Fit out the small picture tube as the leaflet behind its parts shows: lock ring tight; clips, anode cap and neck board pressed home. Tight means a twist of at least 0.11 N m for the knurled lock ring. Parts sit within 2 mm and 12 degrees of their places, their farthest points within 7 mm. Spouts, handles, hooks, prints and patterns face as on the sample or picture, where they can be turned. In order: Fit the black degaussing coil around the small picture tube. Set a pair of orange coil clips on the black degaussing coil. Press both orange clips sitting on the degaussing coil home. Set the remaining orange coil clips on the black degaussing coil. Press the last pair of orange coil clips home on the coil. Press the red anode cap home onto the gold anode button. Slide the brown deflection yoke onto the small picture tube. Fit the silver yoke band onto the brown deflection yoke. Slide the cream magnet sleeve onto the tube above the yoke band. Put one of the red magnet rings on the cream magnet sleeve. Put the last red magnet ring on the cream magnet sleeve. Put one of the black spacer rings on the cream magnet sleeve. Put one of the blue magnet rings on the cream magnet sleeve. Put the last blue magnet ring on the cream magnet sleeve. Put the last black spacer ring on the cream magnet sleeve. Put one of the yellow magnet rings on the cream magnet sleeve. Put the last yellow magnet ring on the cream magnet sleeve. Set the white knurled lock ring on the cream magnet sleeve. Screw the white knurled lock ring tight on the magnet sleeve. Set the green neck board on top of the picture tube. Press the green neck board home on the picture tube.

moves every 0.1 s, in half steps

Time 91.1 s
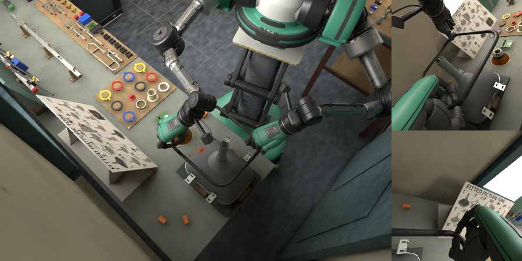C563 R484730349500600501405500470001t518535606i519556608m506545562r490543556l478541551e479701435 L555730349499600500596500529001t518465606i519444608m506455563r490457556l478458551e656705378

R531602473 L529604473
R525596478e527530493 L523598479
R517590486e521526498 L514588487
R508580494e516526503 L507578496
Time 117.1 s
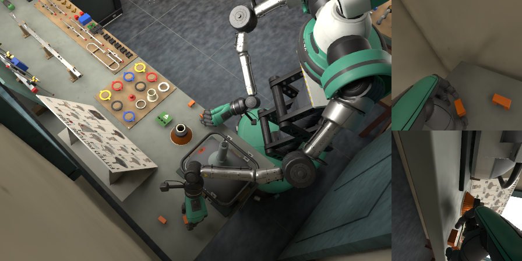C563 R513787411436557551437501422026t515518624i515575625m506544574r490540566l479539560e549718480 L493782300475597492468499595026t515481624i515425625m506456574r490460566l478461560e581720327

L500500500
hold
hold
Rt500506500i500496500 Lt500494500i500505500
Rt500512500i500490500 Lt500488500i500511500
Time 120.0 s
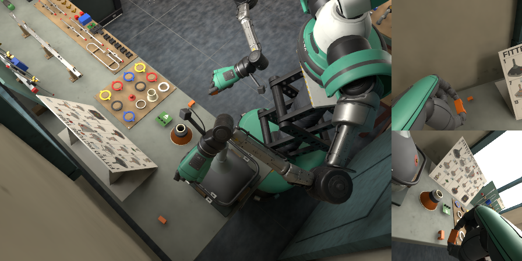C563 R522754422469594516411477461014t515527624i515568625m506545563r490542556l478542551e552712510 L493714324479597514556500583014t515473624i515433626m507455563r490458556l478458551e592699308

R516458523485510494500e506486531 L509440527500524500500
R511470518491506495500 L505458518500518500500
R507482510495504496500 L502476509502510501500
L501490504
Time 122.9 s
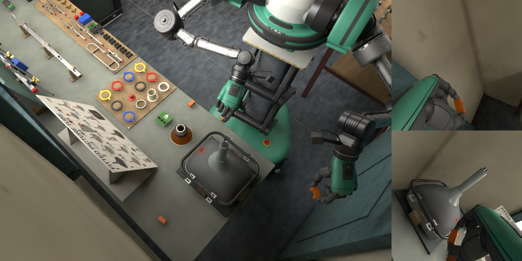C563 R531747388477596484471477407014t515527624i515568625m506545563r490542556l478542551e476710464 L589705305475597495481500598014t515473624i515433626m507455563r490458556l478458551e664697369

B504482543
B503486534
B502490524
B501494514
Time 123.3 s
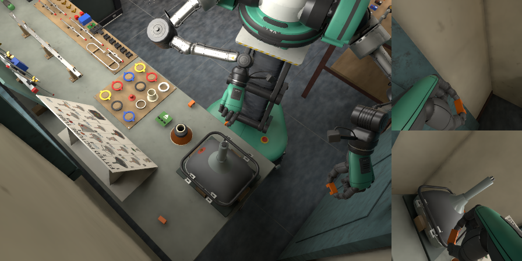C563 R533747384478596482481477405014t515527624i515568625m506545563r490542556l478542551e471710454 L600705308475597493471500596014t515473624i515433626m507455563r490458556l478458551e667697380

hold
hold
hold
hold
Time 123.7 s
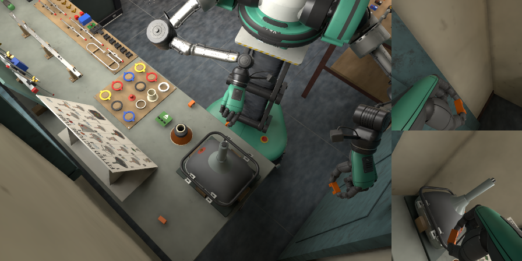C563 R534747384479596482481478404014t515527624i515568625m506545563r490542556l478542551e471710453 L601705308475597492470500595014t515473624i515433626m507455563r490458556l478458551e668697381

hold
R488498492499502496500 L491508510500506500500
R476498483498506491500 L480520519500512500500
R459496469497510482500 L465538534500522500500
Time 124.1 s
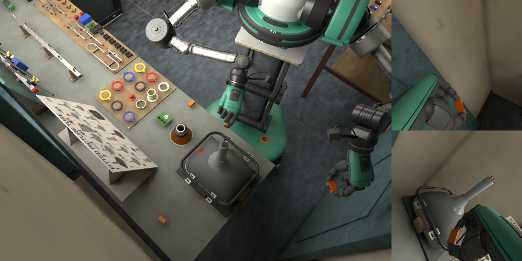C563 R532747383480596482480478405014t515527624i515568625m506545563r490542556l478542551e470710455 L600706309475597493473500596014t515473624i515433626m507455563r490458556l478458551e668697381

R445494459496512478500 L454550545500530500500
R433494450495514474500 L443558552500536500500
R429494442494514471500e477484535 L437564559502538501500
R428496438492516469500e482484528 L435568560502540501500
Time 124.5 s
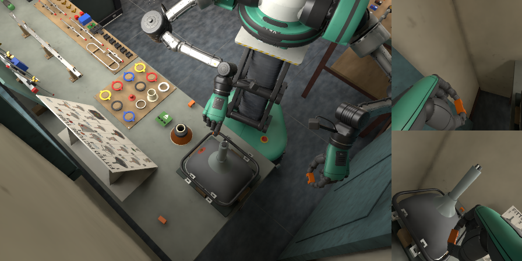C563 R519747372497598480466480408014t515527624i515568625m506545563r490542556l478542551e465708462 L588718320475597499497500600014t515473624i515433626m507455563r490458556l478458551e671701384

R431496436492518469500e488490519 L437568561499540502500
R433498437492518469500e493496510 L437566561499540502500
R435498436492516469500 L437566561502540501500
R440504435492516469500 L435568560502542501500
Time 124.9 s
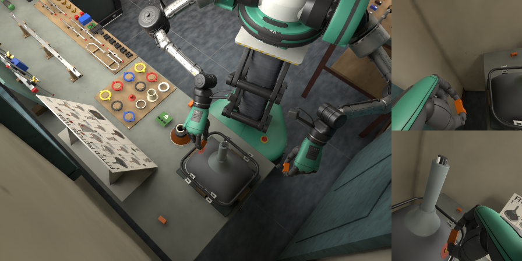C563 R506746359516595474451485414014t515527624i515568625m506545563r490542556l478542551e464706465 L575732333476597507526500597014t515473624i515433626m507455563r490458556l478458551e670706386

R447510433494516469500 L435568560499542502500
R457524433494516469500 L435566560499540502500
R466532436494516469500 L437564559500538500500
R479540442494516471500 L443560554502536501500
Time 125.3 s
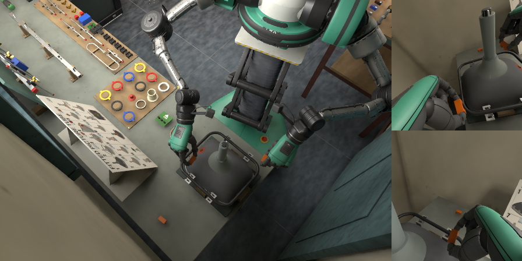C563 R497750345533589468440494421014t515527624i515568625m506545563r490542556l478542551e467710461 L561746346479597514553500585014t515473624i515433626m507455563r490458556l478458551e665714387

R488542449495514476500 L449552548502532501500
R495536461495510482500e521514477 L463538535499524502500
R497522474497508489500 L474524524499514502500
R499510489 L488512511500506500500
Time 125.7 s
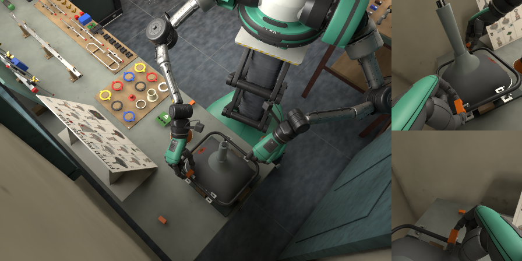C563 R495757337542583463434500425014t515527624i515568625m506545563r490542556l478542551e471713456 L554755353481597517566500575014t515473624i515433626m507455563r490458556l478458551e660718387

hold
hold
hold
L502500501
R500502500
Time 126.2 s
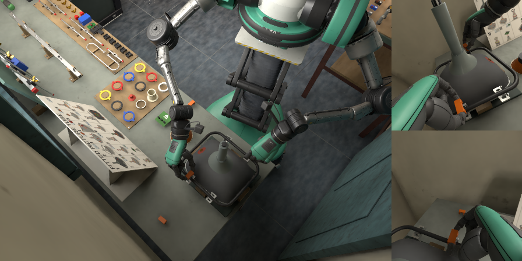C563 R495758336542582462433501426014t515527624i515568625m506545563r490542556l478542551e471713456 L553756354482597518567499574014t515473624i515433626m507455563r490458556l478458551e660719387

R500510500500502500500 L499510502
R502520499500504500500 L499520502
R502524499 L500524500
R500522500 L501522498
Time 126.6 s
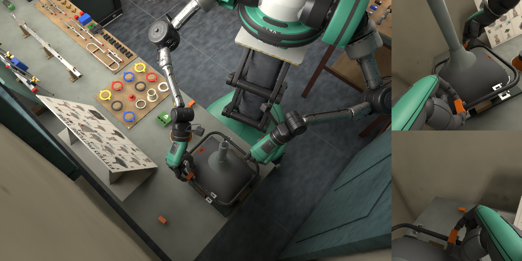C563 R495762336542582461431501427014t515527624i515568625m506545563r490542556l478542551e473715455 L553760354482597518567499574014t515473624i515433626m507455563r490458556l478458551e660720388

R499514502 L500514500e502498501
R499508502 L499506502e501496498
R500502500 L500500500
R501502498 L500502500
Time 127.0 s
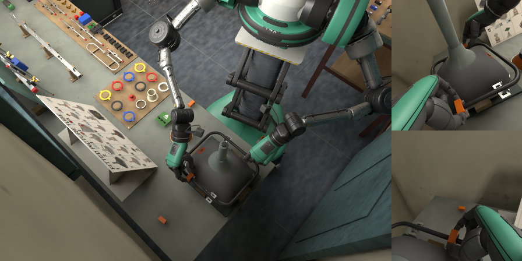C563 R495763336542582461431501427014t515527624i515568625m506545563r490542556l478542551e473715455 L553761354482597518567499574014t515473624i515433626m507455563r490458556l478458551e660720388

hold
R502500501 L502502501
R499502502
Rt502510498r500501500 L499502502t501490498r500499499
